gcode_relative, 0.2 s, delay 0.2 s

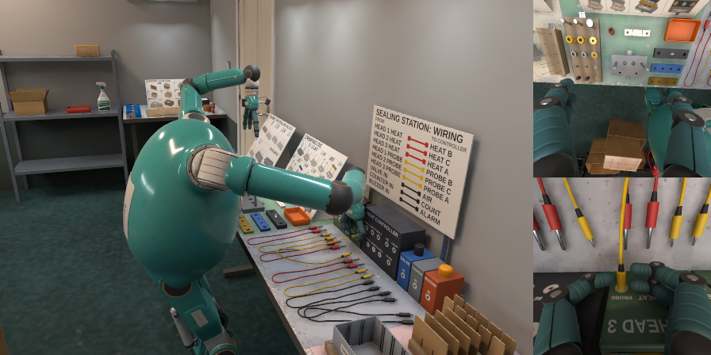R 536 -142 40, 6 -1 -100, -4 100 -1, 19, tips 0 -19 130, 12 18 131, -12 17 131. L 300 360 336, 0 0 -100, 0 -100 0, 126, tips 0 75 145, 12 -74 147, -12 -74 147. Base. Camera -164 -1268 733, 29 89 -34, 95 -31 1

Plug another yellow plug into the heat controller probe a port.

T1 G91 G1 X-10.6 Y-6.5 Z13.3 A-0.9 B0.5 C1.5 S18.9
